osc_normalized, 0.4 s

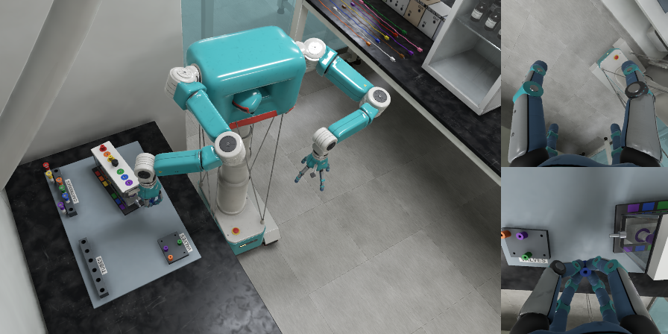R 260 -485 132, 0 0 -100, -80 60 0, 10, tips 0 -10 123, 12 0 122, 0 14 123, -11 0 124. L 394 138 152, 0 0 -100, 0 -100 0, 126, tips 0 73 123, 73 0 123, 0 -73 123, -73 0 123. Base. Camera 1141 -642 1483, -52 33 -79, 44 89 9

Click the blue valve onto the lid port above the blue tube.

[-0.427, -0.190, 0.289, 0.010, -0.002, 0.065, 1.00, 0.000, 0.000, 0.000, 0.000, 0.000, 0.000, 0.000, 0.000, 0.000, 0.000, 0.000, 0.000, 0.000, 0.000, 0.000, 0.000, 0.000, 0.000, -1.00, 0.000, 0.000, 0.000, 0.000, 0.000, 0.000, 0.000, 0.000, 0.000, 0.000, 0.000, 0.000, 0.000, 0.000, 0.000]
